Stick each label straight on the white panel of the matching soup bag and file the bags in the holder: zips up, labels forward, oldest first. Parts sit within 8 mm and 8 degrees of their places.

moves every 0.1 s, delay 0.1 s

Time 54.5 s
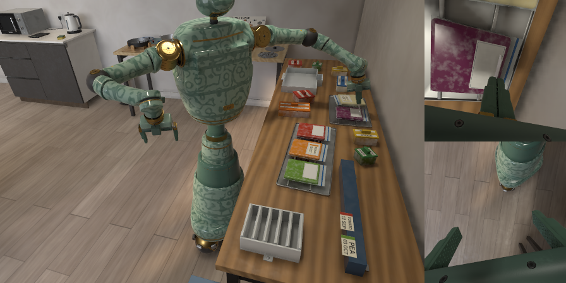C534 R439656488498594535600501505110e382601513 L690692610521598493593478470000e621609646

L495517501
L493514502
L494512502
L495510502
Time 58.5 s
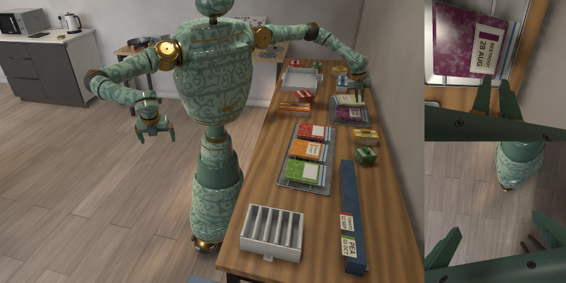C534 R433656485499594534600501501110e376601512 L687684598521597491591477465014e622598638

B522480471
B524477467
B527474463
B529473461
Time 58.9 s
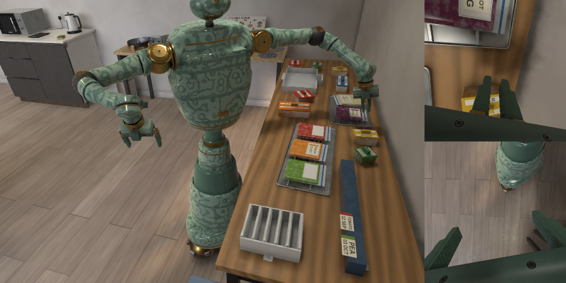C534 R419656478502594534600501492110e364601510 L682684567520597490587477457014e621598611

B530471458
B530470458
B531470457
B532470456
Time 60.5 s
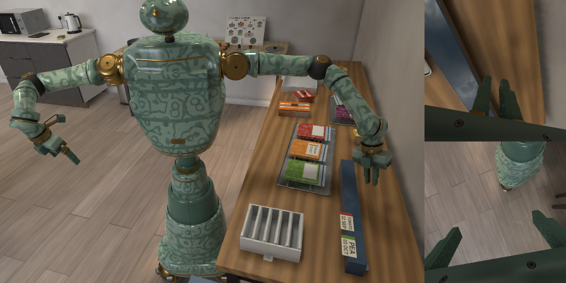C534 R352656464516594531588501453110e317601514 L629683441515597483563477426014e592598509

hold
hold
hold
hold
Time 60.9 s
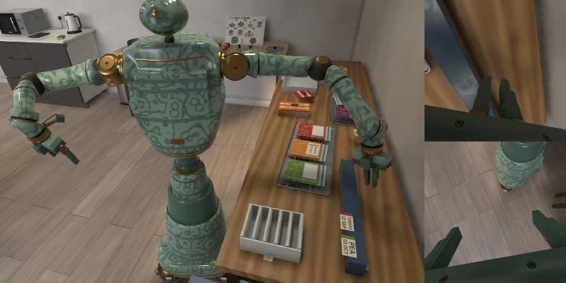C534 R352656464516594531588501453110e317601514 L629683442514597483563477426014e592598509

hold
hold
L495500498499498499530
L488499494497496497500
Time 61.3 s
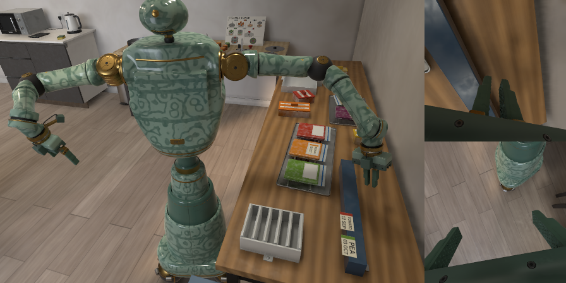C534 R352656464516594531588501453110e317601514 L629683441515597482563477426016e592597509

L478499489495493494500
L471499486494490491500
L466499484493488490500
L465499483492487490500
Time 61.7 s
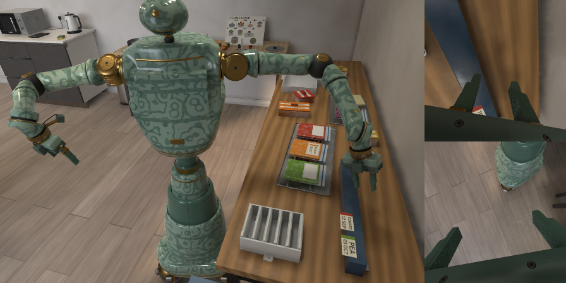C534 R352656464516594531588501453110e317601514 L619683436528594479568465436044e592597510

L464499482492486490500
L464499482492486490500
L465498482491486489500
L465498483491487489500
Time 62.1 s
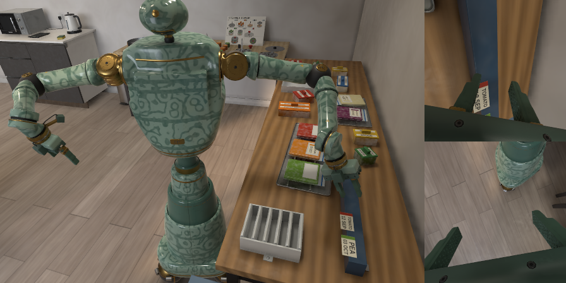C534 R352656464516594531588501453110e317601514 L603683427547585476572447455044e590612505

L467500484492488490500
L470503485493488491500
L481508487495491492500
L492513490497494495500
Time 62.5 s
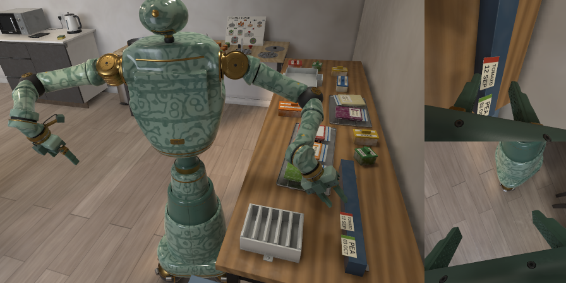C534 R352656464516594531588501453110e317601514 L590684418565572478568431476044e581629496

L500514494498497498500
L504512498
L504507500
hold
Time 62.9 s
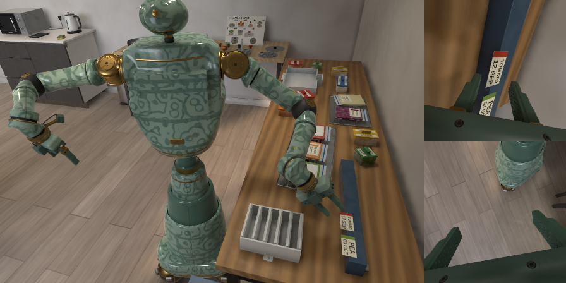C534 R352656464516594531588501453110e317601514 L590689416567571478567429479044e578633494

hold
hold
L503503499
L507507498
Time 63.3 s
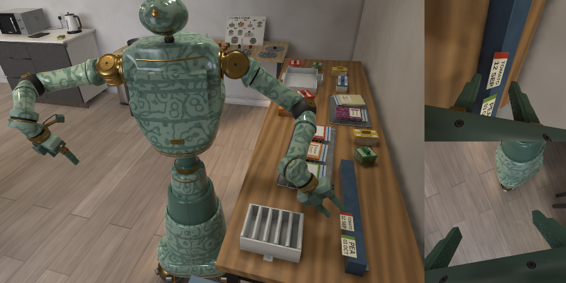C534 R352656464516594531588501453110e317601514 L591689416567571478567429479044e578633494

L511511496
L514514495
L512513496
L508509497
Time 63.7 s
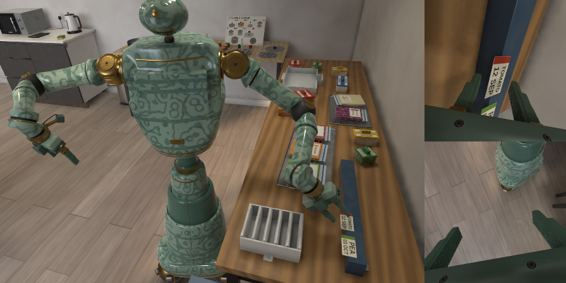C534 R352656464516594531588501453110e317601514 L596695415567571479567429479044e577634493

L504504498
hold
hold
L500499501500500500460
L500499501500500500460
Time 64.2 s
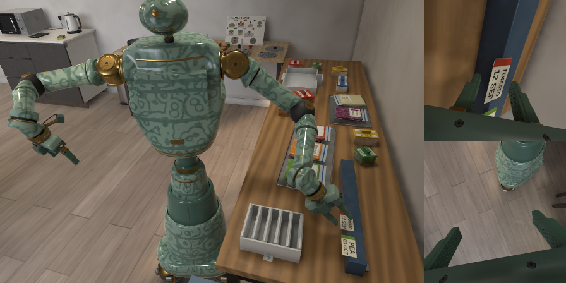C534 R352656464516594531588501453110e317601514 L597696414567571478567429479033e576634493

L500500500500500500467
L505498498500500499500
hold
hold
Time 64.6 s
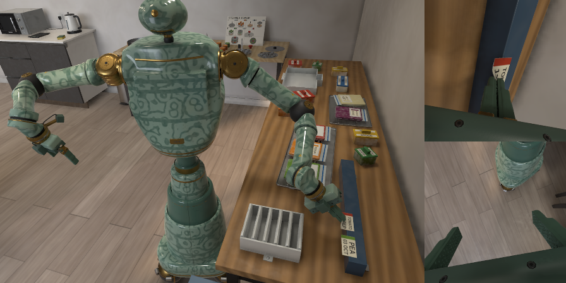C534 R352656464516594531588501453110e317601514 L597695415567571478567429478000e576634493

hold
L501500500504505498500
L499498501508509496500
L495493502506507497500
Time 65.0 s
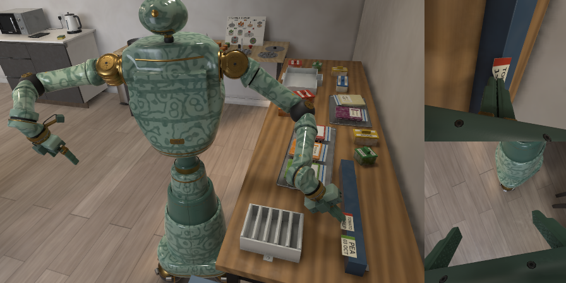C534 R352656464516594531588501453110e317601514 L597695415567571478564430470002e577634493

L491488504503503499500
L487482505
L486481507
L493487503497497501500
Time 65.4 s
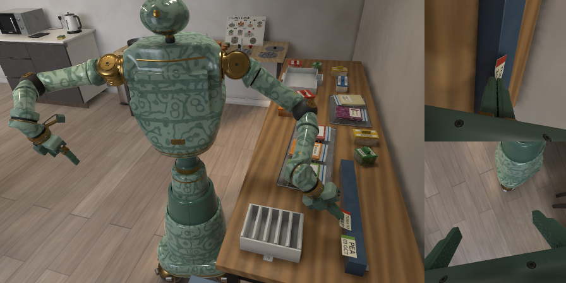C534 R352656464516594531588501453110e317601514 L592689416567571478563430467000e578632494

L499489500495494503500
L500487500497494506500
L500484501500496510500
L501484500502498513500
